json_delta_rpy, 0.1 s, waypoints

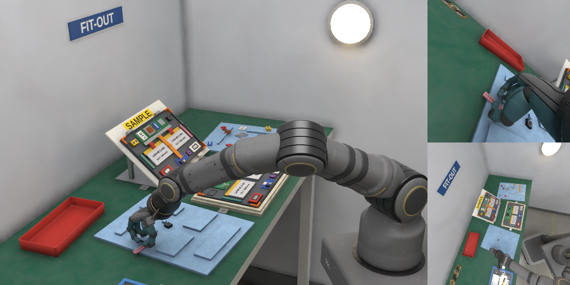R 583 -193 19, 5 4 -100, 64 -76 0, 6, tips 15 26 91, 15 53 92, 6 37 62. Base. Camera 559 901 764, -13 -90 -41, -99 15 -3

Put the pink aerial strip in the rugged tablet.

{"arm": {"position": {"x": 0.3, "y": 0.0, "z": -2.0}, "rotation": {"roll": -0.1, "pitch": 0.1, "yaw": 0.2}, "thumb": {"thumb_x": 0.0, "thumb_y": -0.4, "thumb_z": 0.2}, "index": {"index_x": 0.0, "index_y": 0.1, "index_z": 0.1}, "middle": {"middle_x": 0.0, "middle_y": 0.0, "middle_z": -0.7}}, "base": {"forward": 0.4, "left": 0.9, "turn_left": 0.0}}
